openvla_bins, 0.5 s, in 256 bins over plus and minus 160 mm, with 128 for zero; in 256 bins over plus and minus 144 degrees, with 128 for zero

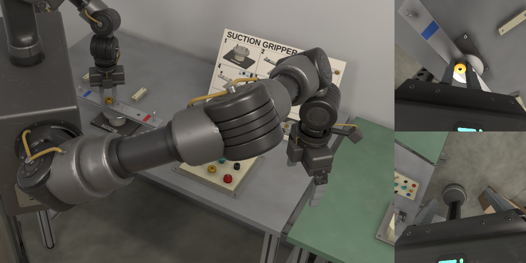R 225 105 1232, -3 74 67, 26 65 -71, 110. L -295 -108 1931, -4 74 67, 98 -9 15, 26. Base. Camera 1311, 3 -74 -67

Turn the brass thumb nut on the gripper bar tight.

128 128 128 128 128 128 255 128 128 128 128 124 124 96 128 128 128
